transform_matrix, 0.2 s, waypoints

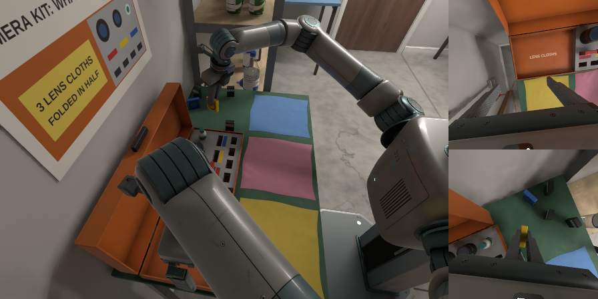R 717 -313 915, 22 -13 -97, -53 -85 0, 15. L 622 282 1019, 0 0 -100, 0 -100 0, 128. Base. Camera 535 423 1503, 12 -64 -76, -99 -16 -2
right matrix: 0.818 -0.531 0.222 0.717 -0.513 -0.848 -0.135 -0.313 0.260 -0.004 -0.966 0.915; gripper: 0.015
left matrix: 1.000 0.000 -0.001 0.622 0.000 -1.000 0.001 0.282 -0.001 -0.001 -1.000 1.019; gripper: 0.128
base: 0.000 0.000 0.000

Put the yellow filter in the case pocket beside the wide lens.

right matrix: 0.719 -0.667 0.192 0.701 -0.644 -0.745 -0.175 -0.294 0.260 0.002 -0.966 0.923; gripper: 0.014
left matrix: 1.000 0.001 -0.001 0.622 0.001 -1.000 0.000 0.282 -0.001 0.000 -1.000 1.019
